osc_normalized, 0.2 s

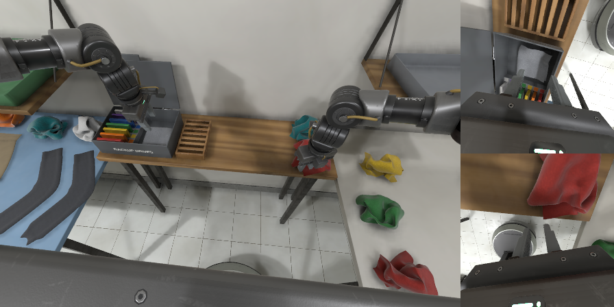R 521 -221 77, 10 0 -100, 33 -94 4, 27. L 596 341 173, 21 0 -98, -98 0 -21, 50. Base. Head 6 54. Camera 122 7 680, 58 6 -81, 10 -99 0

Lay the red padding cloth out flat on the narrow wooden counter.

[0.052, -0.073, -0.128, -0.014, 0.061, -0.117, 0.51, 0.000, 0.000, 0.000, 0.000, 0.000, 0.000, 0.09, 0.000, 0.000, 0.000, 0.000, 0.000]
